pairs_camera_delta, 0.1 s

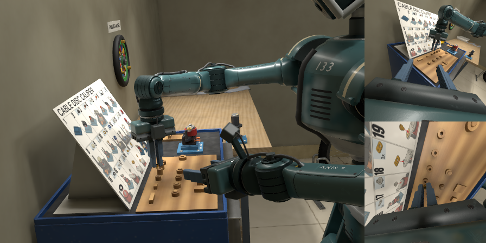R -71 111 1165, 8 96 26, 90 -18 41, 8. L 42 98 863, -54 3 84, 82 -21 53, 60. Base. Camera 466, -8 -96 -26

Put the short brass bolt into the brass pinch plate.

R: position x=+3 y=-38 z=+4 rotation rx=-0.4 ry=-4.9 rz=-1.3 grip=-8 | L: position x=+0 y=+0 z=+0
